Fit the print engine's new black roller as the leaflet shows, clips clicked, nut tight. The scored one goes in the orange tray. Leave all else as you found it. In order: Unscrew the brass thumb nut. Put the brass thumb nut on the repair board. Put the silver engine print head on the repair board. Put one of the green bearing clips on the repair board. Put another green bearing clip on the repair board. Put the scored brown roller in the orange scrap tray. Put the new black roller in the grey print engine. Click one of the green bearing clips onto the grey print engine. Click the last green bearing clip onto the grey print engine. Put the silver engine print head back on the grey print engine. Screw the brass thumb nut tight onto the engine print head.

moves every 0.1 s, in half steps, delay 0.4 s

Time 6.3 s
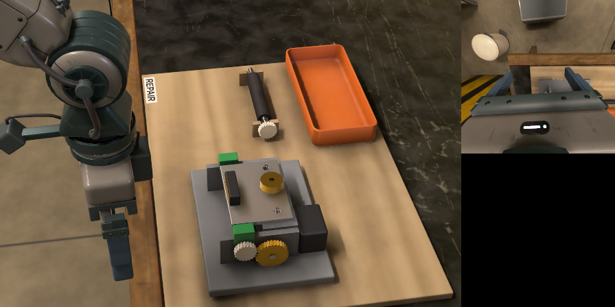C542 R468657393500600501477499597110e395549389

hold
B505500500
B518500500
B534500500
B545500500
B546500500
B538500500
B523500500
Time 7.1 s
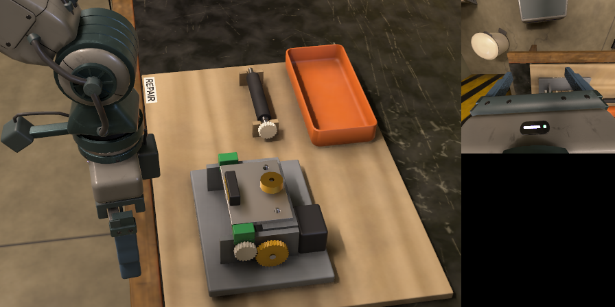C542 R472657394500600501477499597110e398549390

hold
hold
hold
hold
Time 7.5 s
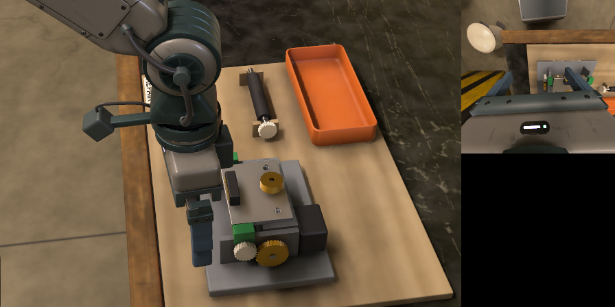C542 R489658398500600500477499597110e415549394

hold
hold
R504500506500516500460
R511500514500536500460
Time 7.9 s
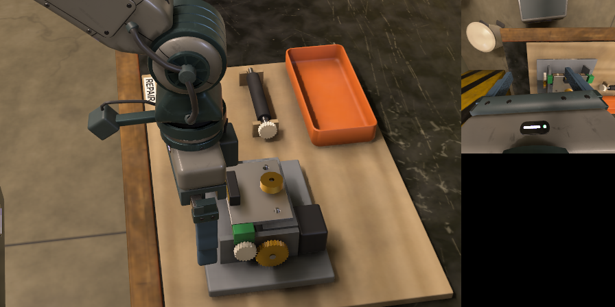C542 R490657398500600500477499597110e417549394

R518498522500562500460
R521498529500582500465
R525498535500592500500
R527500536501596498500
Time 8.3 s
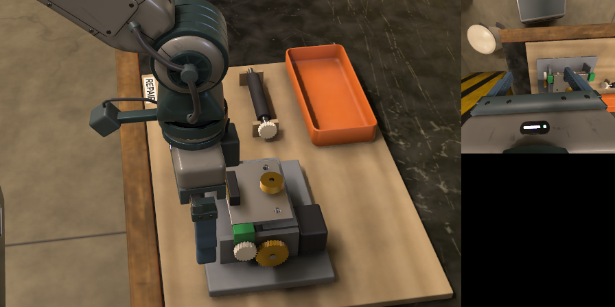C542 R490657399500600500484499599093e417549394

R529498537501598498500
R527498536501600498500
R527498536500600500500
R526498538502598501500
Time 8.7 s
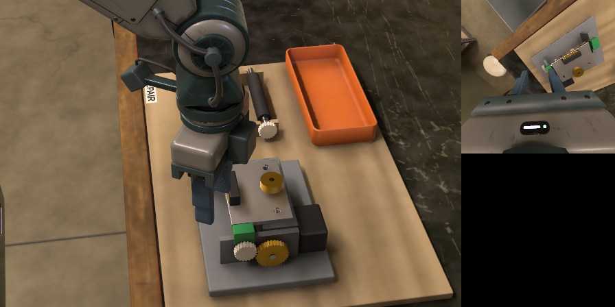C542 R494657404500600500534500594042e421550396

R526498538501598498500
R527500536501598498500
R527498536500598500500
R525500535500598500500
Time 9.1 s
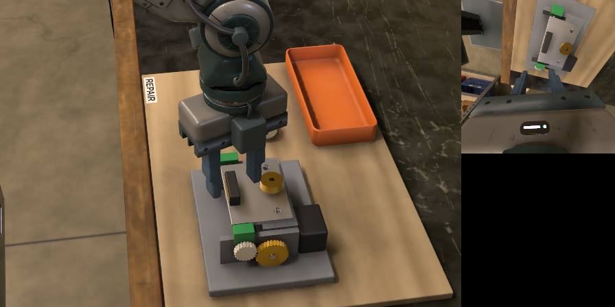C542 R500657413500600500591500541042e426551399

R521500529500598500500
R517504524501596498500
R519512525501582498500
R518524527500562500500
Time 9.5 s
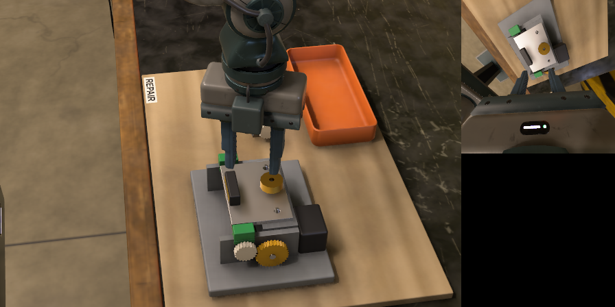C542 R506656420500600500596500471042e431553404

R514532521500534500500
R509534509
R502522501
hold
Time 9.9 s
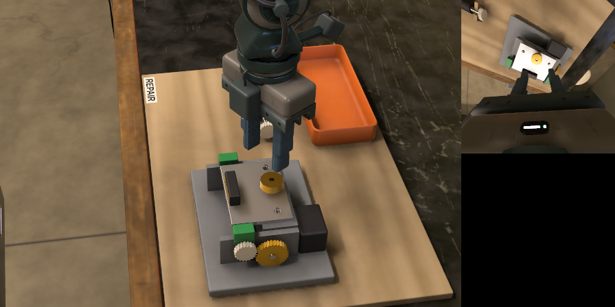C542 R510658426500600500560500420042e435556409

hold
R500498500
R500502500
R500512500
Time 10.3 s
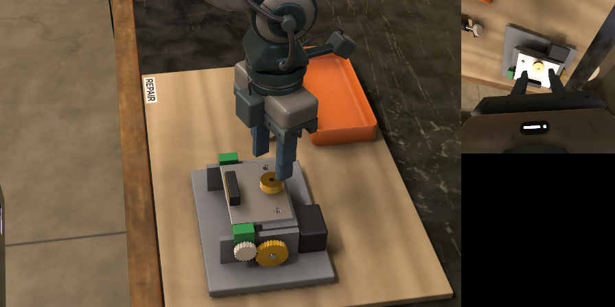C542 R512664428500600500552500415042e439558413

R500524500
R502534501
R502538501
R500530500
R500520500
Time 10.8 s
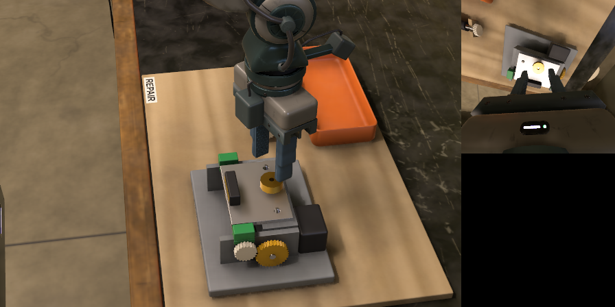C542 R512665428500600500552500415042e439558413

R500510500
hold
hold
R501500498500500500460
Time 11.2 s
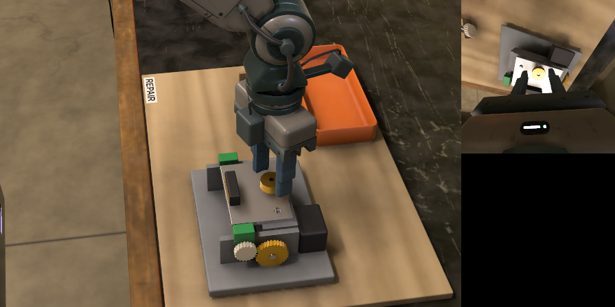C542 R512671428500600500552500415042e442560414

R501500498500500500460
R500500500500500500460
hold
R500500500500500500460
hold
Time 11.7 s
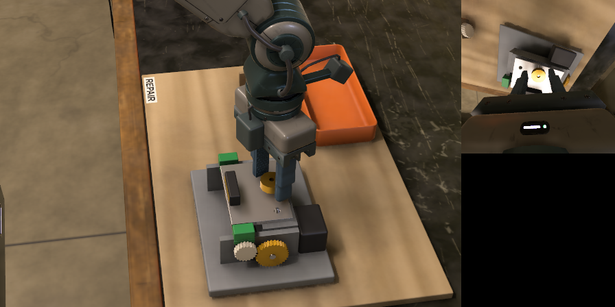C542 R512673428500600500552500415042e443561415

R499500502500492500500
R500500500500454500500
R500500500499412502500
R500500500499390502500
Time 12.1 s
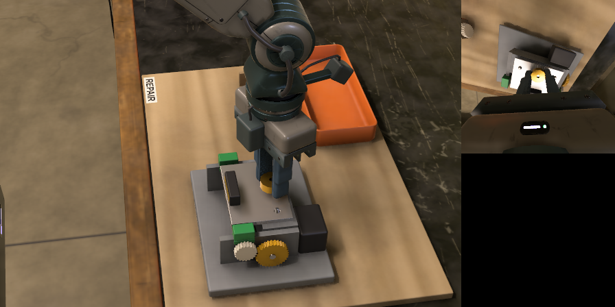C542 R512673428500600500552500415027e443561415

R500500500499384502500
R500500500499384502500
R500500500499384502500
R500500500499384502500e512500468
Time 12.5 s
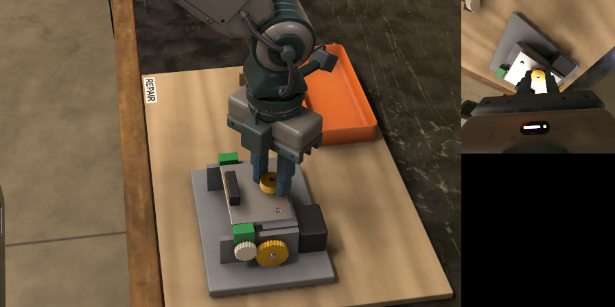C542 R512673428500600500583500444027e444561413

R500500500499384502500
R503500499499386502500
R503500499499386502500
R503500499499384502500
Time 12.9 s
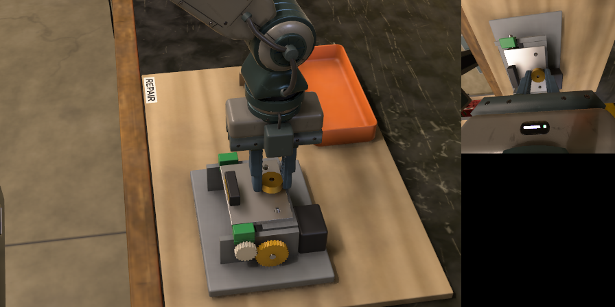C542 R512673428500600500597500524027e445560408

R503500499499384502500
R503500499498384499500
R502500501498386499500
R502500501498386499500
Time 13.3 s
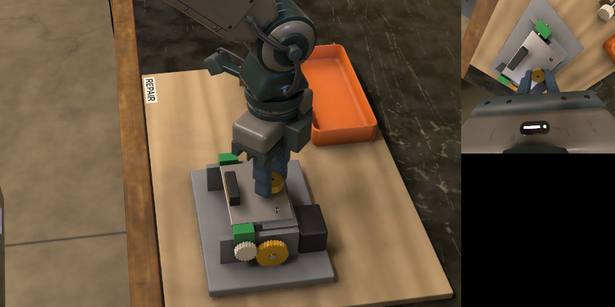C542 R512673428500600500547500588027e447560402

R504500502498384499500
R504500502498384499500e514510467
R504500502498384499500
R504500502498384499500
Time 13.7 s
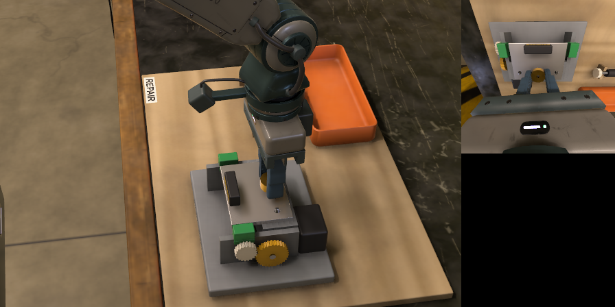C542 R512673428500600501466499594027e449561396

R504500502498386499500
R502500501500386500500
R502500501500384500500
R502500501500384500500
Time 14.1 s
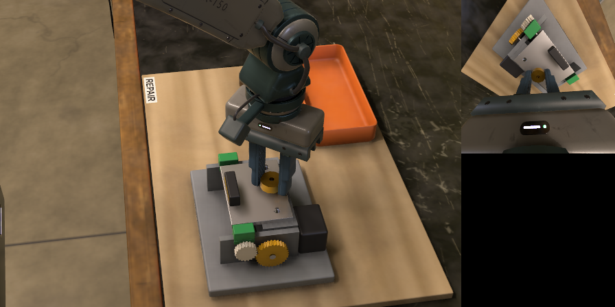C542 R512673428499600500407499538027e451563390

R502500501500392500500e517520462
R502500501500432500500
R502500501500474500500
hold
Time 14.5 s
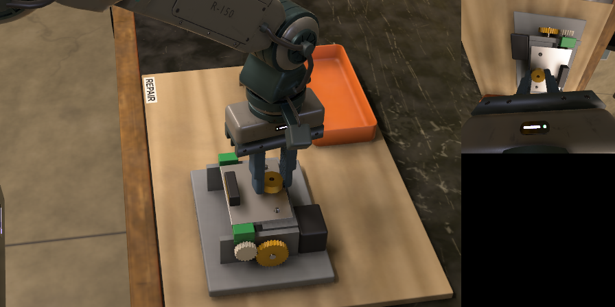C542 R512673428500600500410500456027e454565383

hold
R502500501500500500515
hold
hold
